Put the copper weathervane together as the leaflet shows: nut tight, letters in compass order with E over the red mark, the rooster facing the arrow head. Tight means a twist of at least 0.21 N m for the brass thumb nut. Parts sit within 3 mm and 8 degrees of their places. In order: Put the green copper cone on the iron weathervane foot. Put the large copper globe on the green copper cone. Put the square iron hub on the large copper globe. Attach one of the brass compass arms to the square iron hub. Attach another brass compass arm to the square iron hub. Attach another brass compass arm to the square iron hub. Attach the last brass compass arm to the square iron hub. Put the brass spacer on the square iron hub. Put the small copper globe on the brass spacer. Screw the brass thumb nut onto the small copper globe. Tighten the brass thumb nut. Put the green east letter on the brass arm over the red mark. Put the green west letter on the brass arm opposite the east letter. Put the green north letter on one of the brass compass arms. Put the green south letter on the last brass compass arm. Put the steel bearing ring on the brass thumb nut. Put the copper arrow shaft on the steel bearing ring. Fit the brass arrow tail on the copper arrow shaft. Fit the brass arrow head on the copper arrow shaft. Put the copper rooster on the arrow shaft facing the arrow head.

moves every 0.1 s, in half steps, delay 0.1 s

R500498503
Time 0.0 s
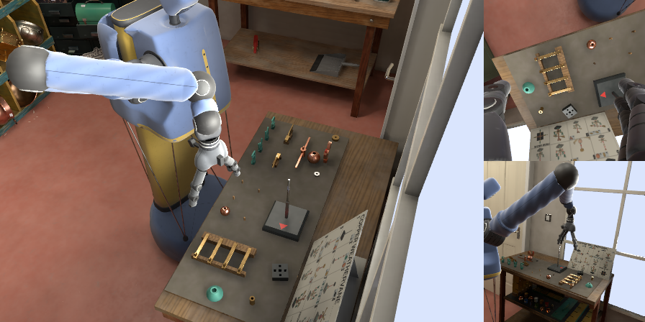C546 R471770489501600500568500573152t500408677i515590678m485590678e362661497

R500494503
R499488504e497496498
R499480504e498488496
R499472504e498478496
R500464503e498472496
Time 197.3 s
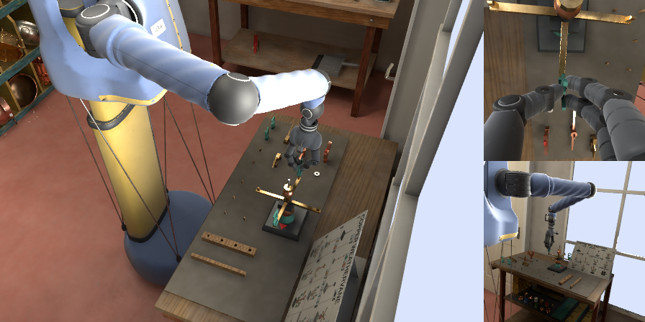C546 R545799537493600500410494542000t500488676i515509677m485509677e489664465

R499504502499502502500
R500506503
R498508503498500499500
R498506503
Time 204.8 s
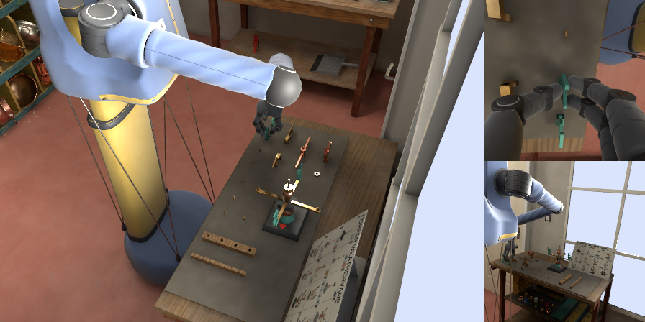C546 R518837626494600503408493538004t500486676i515513678m485513678e522703527

Rt500499500i500495500m500501500
Rt500504498i500497499m500497499
Rt500514493i500491495m500490495
Rt500522489i500486493m500483492
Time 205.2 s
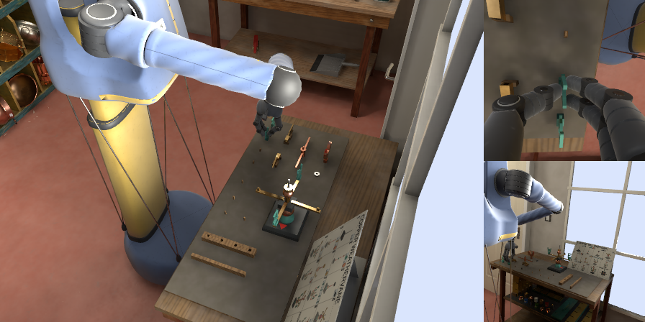C546 R518837626494600503408493538002t500487676i515510678m485512678e522703527

Rt500523488i500484492m500482491
hold
Rt500521489
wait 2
R499476502
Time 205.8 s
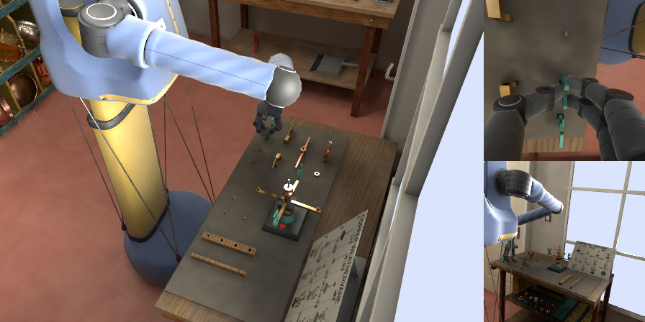C546 R518837626494600503408493538000t500489675i515510677m485510677e522703527

R499452502
R501432496500498500500
R503422485500494500500
R510416461500486500500e495428458
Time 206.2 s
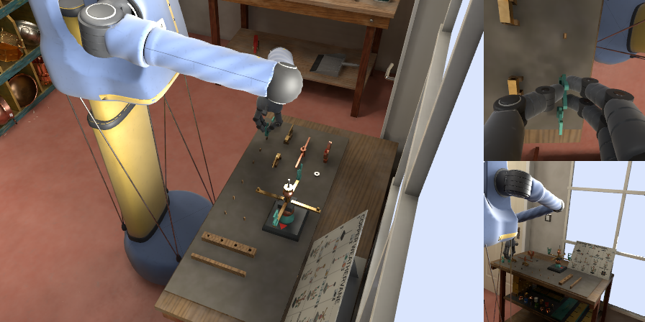C546 R519829625494600503408493538000t500489675i515510677m485510677e522697525

R518424437500476500500e489420443
R521438417500470500500
R524452407499466502500
R526458401499464502500
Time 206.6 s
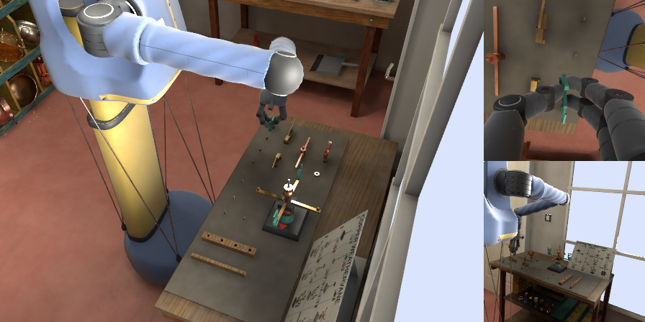C546 R522813612494600502403494523000t500489675i515510677m485510677e520682513

R527460402499464502500
R526460401499466502500
R525460402499466502500e459444430
R525460402500464500500e457442436
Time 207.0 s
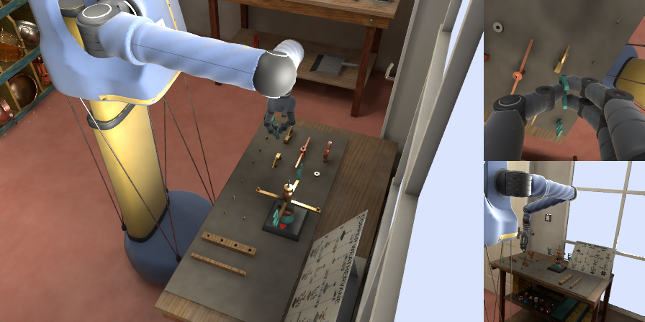C546 R528805593493600501400493500000t500489675i515510677m485510677e513670497

R526460401500464500500
R526460401499464502500
R526460404499464502500
R527460402499464502500
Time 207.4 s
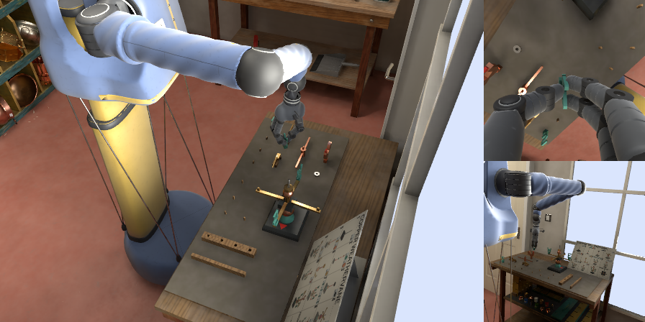C546 R535796569493600499405493470000t500489675i515510677m485510677e503658483

R526460401499466502500e455456456
R526458404499466502500e455456459
R526458404499464502500e456460462
R526460401499464502500e456462465
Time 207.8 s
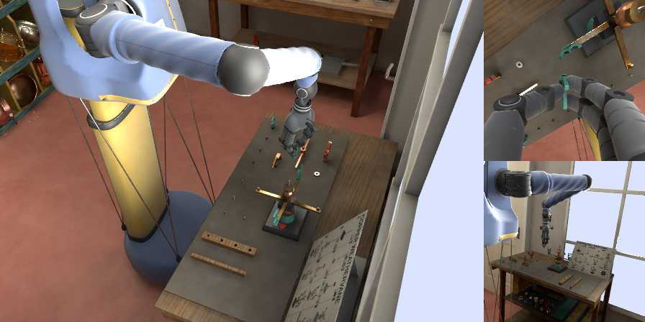C546 R541788547493600497416492446000t500489675i515510677m485510677e494649473

R526460401499466502500e457462467
R527458402499464502500e461466472
R525460402500464503500e463466476
R525462402500464503500e468470483
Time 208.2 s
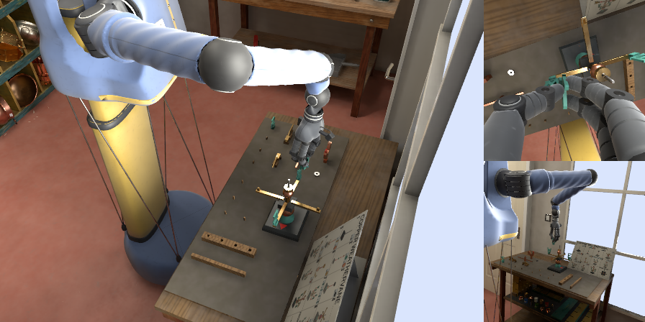C546 R547781528493600496431492429000t500489675i515510677m485510677e484640466

R526474404499466502500e470498474
R521514422499472502500e485542472
R514558442499478502500e505554486
R508586471
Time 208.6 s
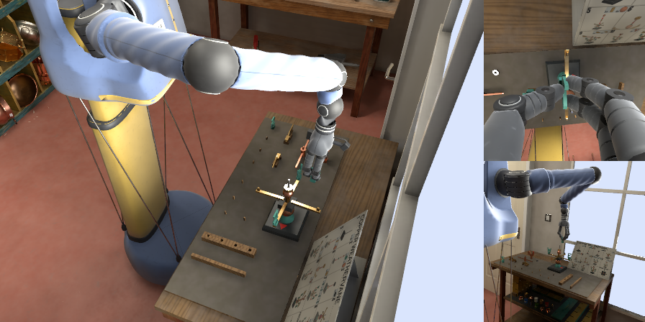C546 R553776505492600494453491412000t500489675i515510677m485510677e478640460

R503588495498496499500
R498574506e512568494
R495552507e500570486
R495526504
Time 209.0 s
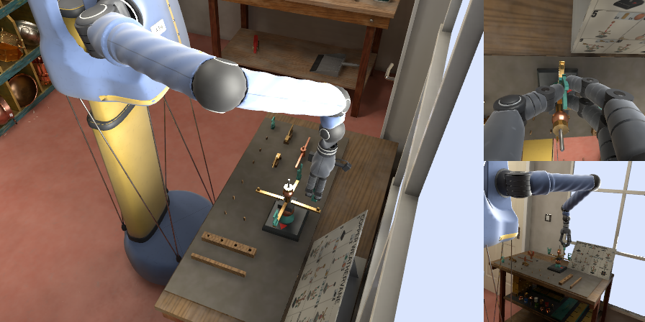C546 R555794501491599494458491410000t500489675i515510677m485510677e482652460

hold
hold
hold
hold
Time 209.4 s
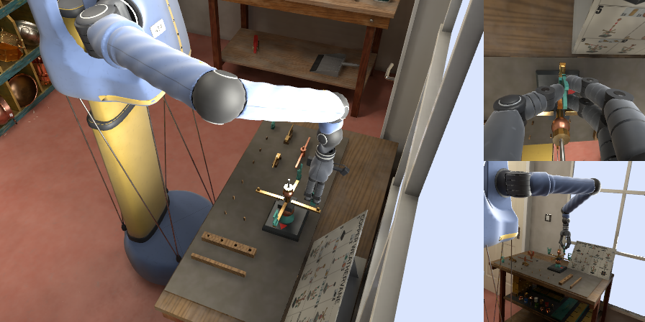C546 R554798501492599493458491410000t500489675i515510677m485510677e481657459

R508500499
R516504491
R520504489497500500500
R517504493
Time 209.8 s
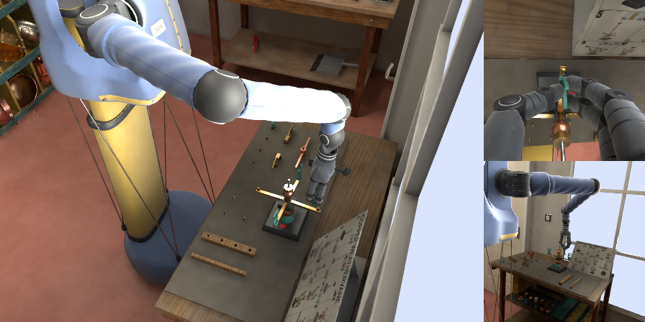C546 R556799500492599493458491410000t500489675i515510677m485510677e482657459

R510504497
R503506500
R499504502
R498504503
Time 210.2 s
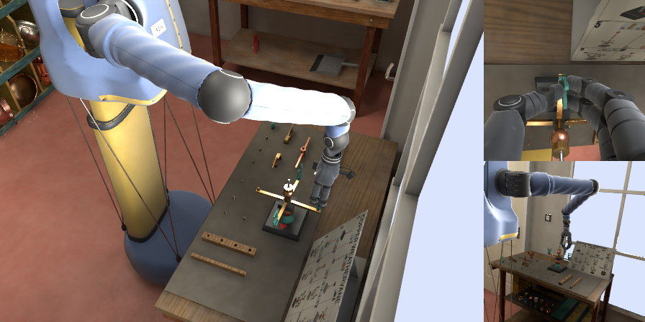C546 R559801498492599492458490410000t500489675i515510677m485510677e484659461

R498506503
R498508503
hold
hold
